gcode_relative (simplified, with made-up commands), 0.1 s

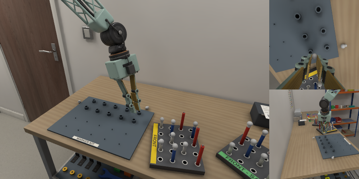R 862 -84 88, 19 -26 -95, 91 40 7, 16. Base. Camera 639 -701 547, 30 82 -48, 94 -33 1

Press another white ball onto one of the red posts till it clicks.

G91 G1 X9.2 Y-9.3 Z5.8 A3.5 B0.5 C-0.5 S0.4
